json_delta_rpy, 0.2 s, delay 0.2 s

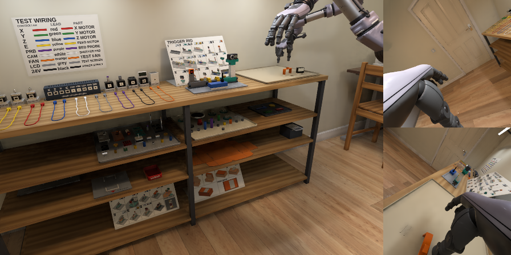R 373 -561 952, 1 0 -100, 78 63 0, 56, tips 15 -2 125, 25 95 126, 5 43 74, -11 40 66, -27 37 59. L 472 334 1141, 12 23 -97, -62 -74 -25, 96, tips 15 12 123, 26 -105 124, 5 -106 125, -16 -106 122, -40 -102 103. Base. Camera 552 1267 1236, 23 -89 -39, -97 -23 -5

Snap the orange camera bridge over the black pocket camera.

{"right": {"position": {"x": -5.7, "y": -4.5, "z": -10.7}, "rotation": {"roll": 0.0, "pitch": 0.5, "yaw": 0.7}, "grip": 0.59}}
